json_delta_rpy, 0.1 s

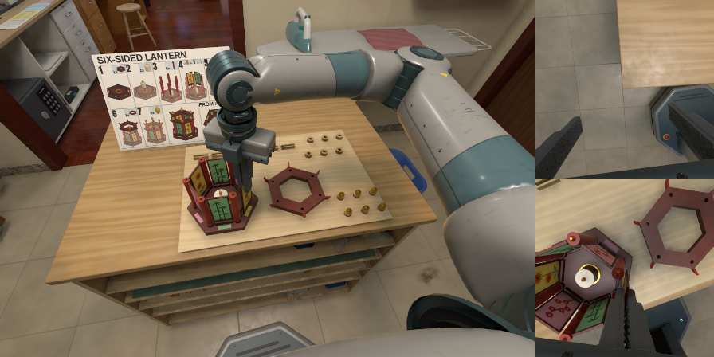R 473 -51 138, 0 0 -100, -57 -82 0, 3. L 409 443 229, 0 0 -100, 0 -100 0, 128. Base. Head -14 50. Camera 128 -18 579, 62 -16 -77, -25 -97 0

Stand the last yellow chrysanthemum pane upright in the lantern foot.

{"right": {"position": {"x": 1.2, "y": 2.0, "z": -2.6}, "rotation": {"roll": -0.2, "pitch": -0.1, "yaw": 0.0}, "grip": 0.00}, "left": {"position": {"x": 0.3, "y": 0.4, "z": -0.3}}}
